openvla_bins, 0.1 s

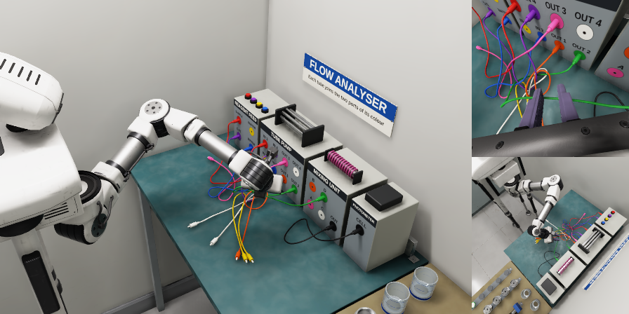R 90 91 1418, 16 21 96, 97 14 -19, 23. Base. Camera 1028, 0 -81 -58

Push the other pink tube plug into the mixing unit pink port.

118 118 144 127 115 118 54 128 128 128
